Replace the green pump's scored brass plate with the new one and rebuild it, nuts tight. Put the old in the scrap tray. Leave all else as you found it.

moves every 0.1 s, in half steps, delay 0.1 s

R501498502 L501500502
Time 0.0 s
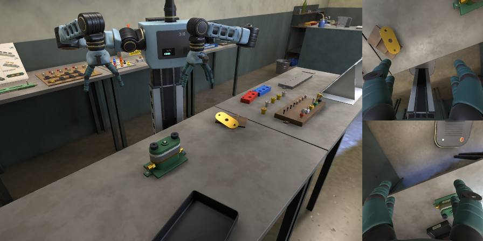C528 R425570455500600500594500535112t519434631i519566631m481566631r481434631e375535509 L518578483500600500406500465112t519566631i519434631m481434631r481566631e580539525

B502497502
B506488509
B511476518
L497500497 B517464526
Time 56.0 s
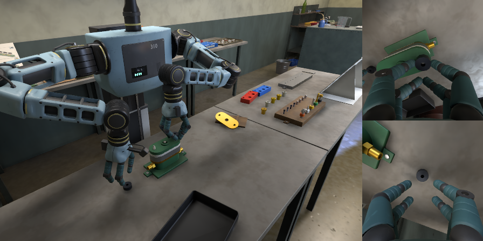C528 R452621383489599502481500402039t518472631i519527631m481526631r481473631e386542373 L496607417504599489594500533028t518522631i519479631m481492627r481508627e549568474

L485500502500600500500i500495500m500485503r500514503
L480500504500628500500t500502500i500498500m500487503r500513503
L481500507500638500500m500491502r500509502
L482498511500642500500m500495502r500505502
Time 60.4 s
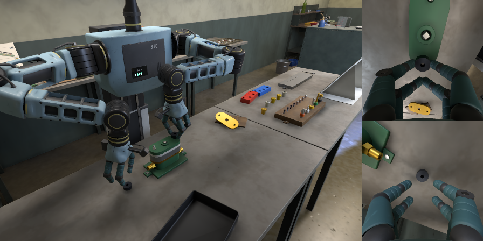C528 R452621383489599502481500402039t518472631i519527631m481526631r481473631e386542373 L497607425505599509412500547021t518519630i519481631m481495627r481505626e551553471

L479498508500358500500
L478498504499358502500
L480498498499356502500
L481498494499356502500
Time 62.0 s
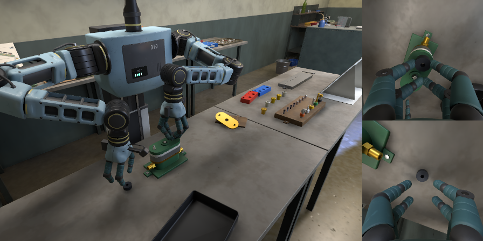C528 R452621383489599502481500402039t518472631i519527631m481526631r481473631e386542373 L494607417497599489598500478021t518519630i519481631m481495627r481505626e550565474

L516498503500378500500t500489496i500519492m500511494r500489494
L511498503500416500500t501500500i500499500m500499500r500499500
Lt500502500i500498500m500498500r500502500
L501498502500492500500t500504500i500496500m500496500r500504500
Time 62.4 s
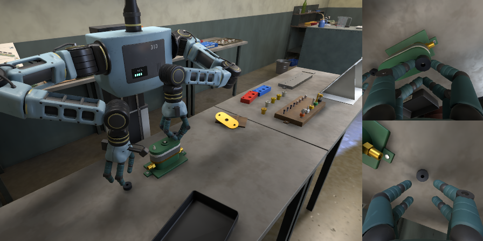C528 R452621383489599502481500402039t518472631i519527631m481526631r481473631e386542373 L496606417503599490594500534025t519521630i519480631m481493627r481507627e549569474

L495500503500534500500t500506500i500494500m500488502r500512502
L489500501501580498500t500507500i500494500m500486503r500514503
L484500504499616498500t500503500i500497500m500486503r500514503
L482498505498634499500t500499500m500490502r500510502
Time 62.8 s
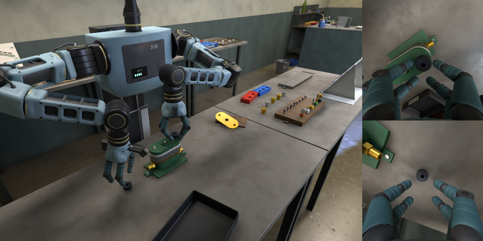C528 R452621383489599502481500402039t518472631i519527631m481526631r481473631e386542373 L494607417500599489600499498037t519528630i519474631m481481630r481519629e549567474

L480498511500640500500
L481498513500642500500t500499501
L485500516500642500500m500498501r500502501
L490500520500642500500
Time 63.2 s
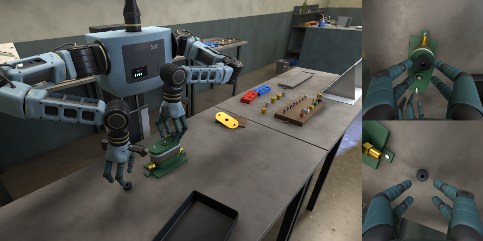C528 R452621383489599502481500402039t518472631i519527631m481526631r481473631e386542373 L491607419492599492566499425036t519526631i519474631m481476631r481524630e551563474

L494498521500642500500
L497498522500642500500
L499498523500642500500
L504500522500642500500
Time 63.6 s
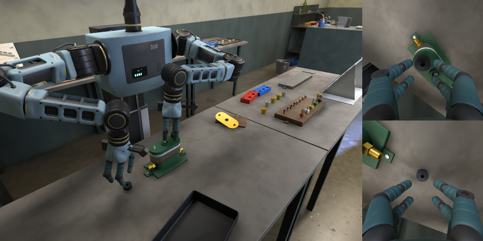C528 R452621383489599502481500402039t518472631i519527631m481526631r481473631e386542373 L490607422489599501487500401036t519526631i519474631m481475631r481525631e552560474

L508500521500642500500
L513500519500642500500
L516498515500642500500
L517498512500642500500
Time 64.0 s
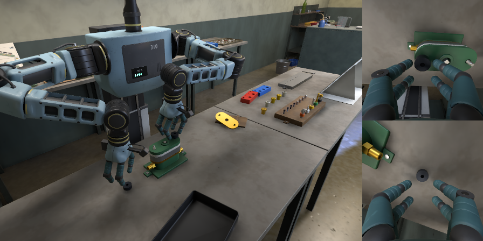C528 R452621383489599502481500402039t518472631i519527631m481526631r481473631e386542373 L492607425494599509417500444036t519526631i519474631m481475631r481525631e552557472

L520498510501642498500
L520498504501642498500
L519498499500642500500
L518500495500642500500
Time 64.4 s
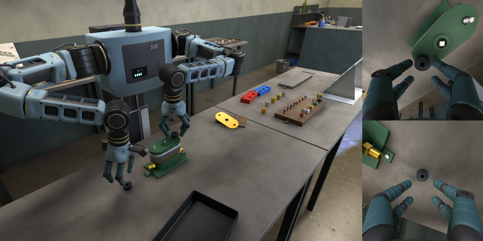C528 R452621383489599502481500402039t518472631i519527631m481526631r481473631e386542373 L496606426503599511403500525036t519526631i519474631m481475631r481525631e551553471

L517500493500640500500
L516500490500642500500
L512498487500642500500
L507498483500642500500
